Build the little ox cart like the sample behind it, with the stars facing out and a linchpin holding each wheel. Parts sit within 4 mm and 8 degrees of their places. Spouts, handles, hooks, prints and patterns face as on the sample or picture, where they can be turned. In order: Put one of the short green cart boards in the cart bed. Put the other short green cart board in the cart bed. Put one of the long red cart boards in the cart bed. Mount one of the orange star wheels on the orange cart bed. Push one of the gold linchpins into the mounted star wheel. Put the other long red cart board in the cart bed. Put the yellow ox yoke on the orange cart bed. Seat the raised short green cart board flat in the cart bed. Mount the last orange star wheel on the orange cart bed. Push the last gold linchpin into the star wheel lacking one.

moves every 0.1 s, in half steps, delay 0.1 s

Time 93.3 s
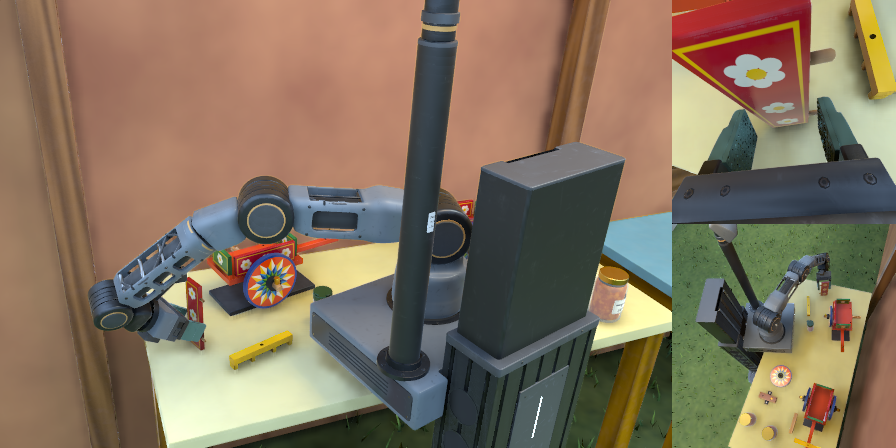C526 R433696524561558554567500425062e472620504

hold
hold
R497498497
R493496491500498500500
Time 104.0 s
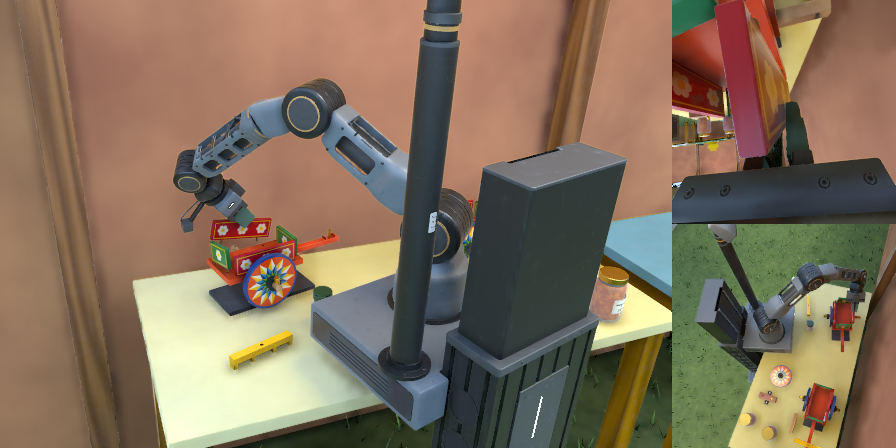C526 R455667589555575538443499582009e491584540

R510520506506500479500
hold
R509520504
hold
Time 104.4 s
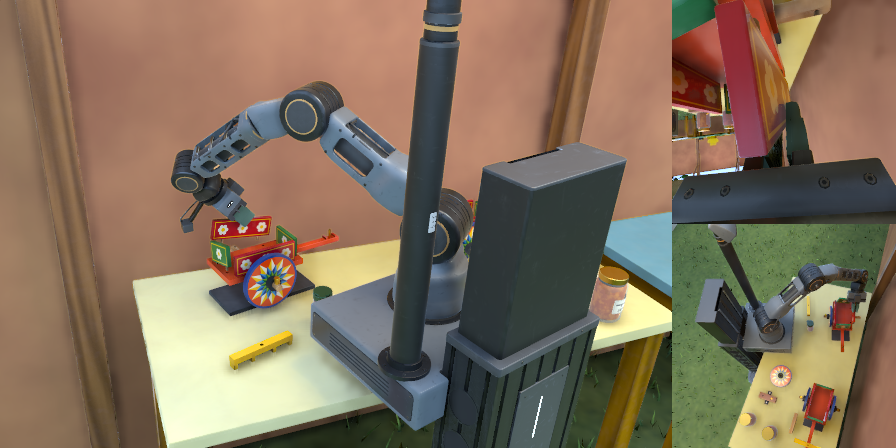C526 R454667590557573538444501583009e490585541

hold
hold
R509522499
R510524497
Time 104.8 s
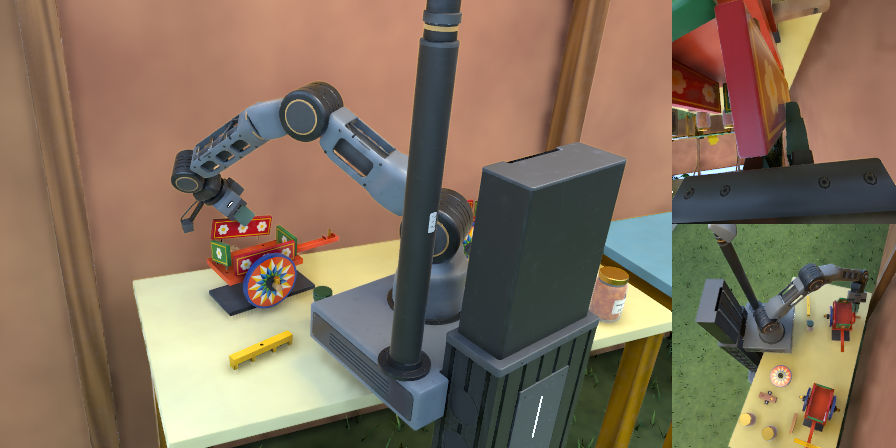C526 R455667591557573538444501583009e490586541

R511524494505498483500
R512526492
R513528490506496481500
R512532492
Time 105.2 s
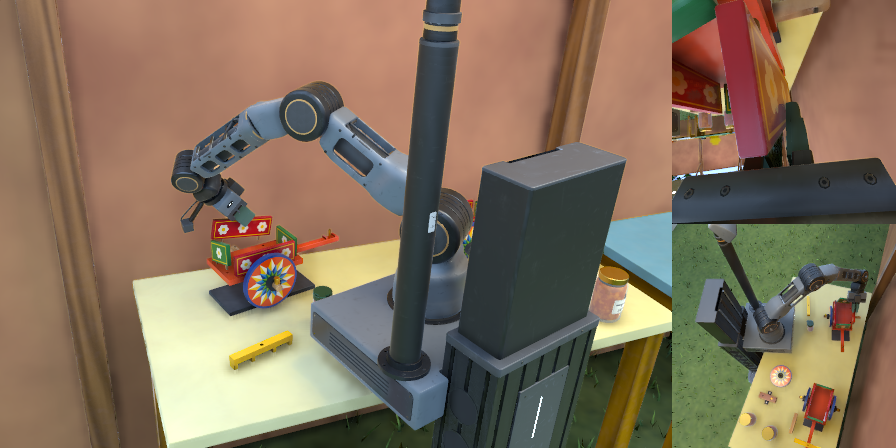C526 R455667590558573538445501583009e490585541

R497502501498500499500
hold
hold
hold
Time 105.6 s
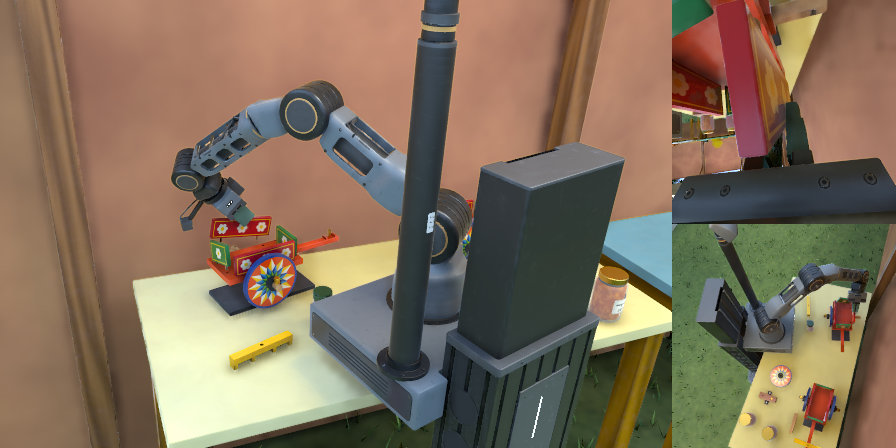C526 R454667590557573537445501584009e491585541

hold
R499498502
R501500503
R502506501
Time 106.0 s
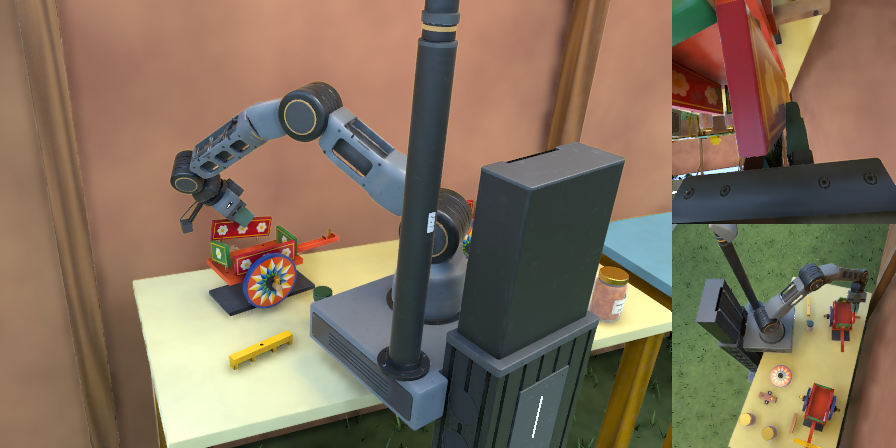C526 R454667590558573537445501583009e490586541

R500512500
R500514500
R500512500502500501500
R500512500
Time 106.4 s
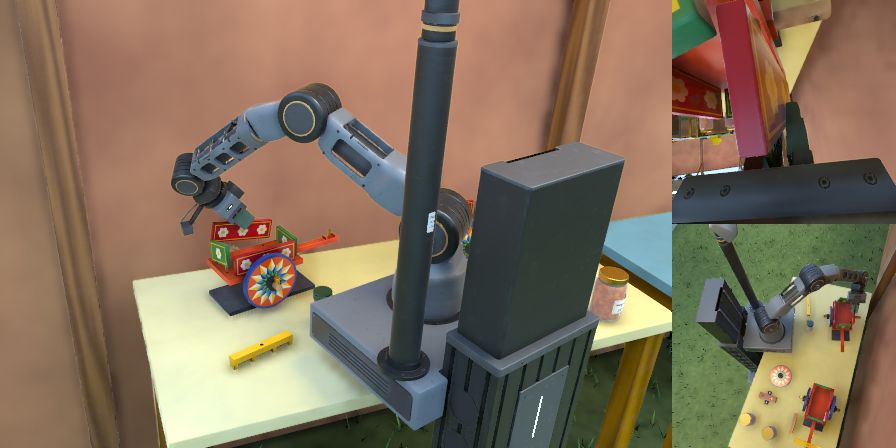C526 R455669590558573537445501584009e490586541

R500512500
R500508500
R500508500
hold
